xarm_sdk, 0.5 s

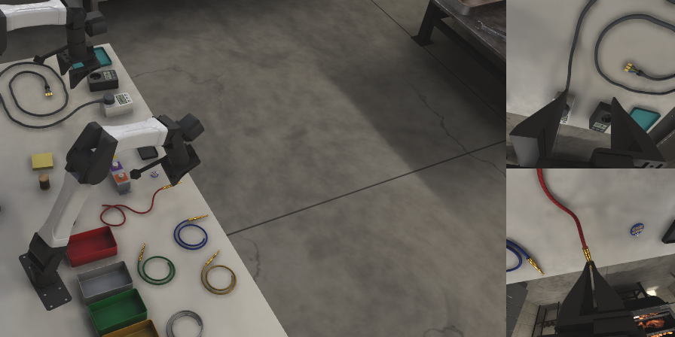R 502 -207 855, 32 7 -94, 2 100 8, 6. L 397 295 928, 1 -1 -100, 2 100 -1, 75. Camera -201 -1339 2286, 47 53 -71, 81 -57 12
right.set_servo_cartesian([501.7, -206.8, 855.3, 174.9, 18.6, 177.0])
right.set_gripper_position(65)
left.set_servo_cartesian([397.2, 294.7, 928.2, -179.5, 0.7, 178.7])
left.set_gripper_position(850)

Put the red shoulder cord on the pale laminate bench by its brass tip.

right.set_servo_cartesian([515.8, -209.7, 816.1, 174.9, 19.4, 176.9])
right.set_gripper_position(0)
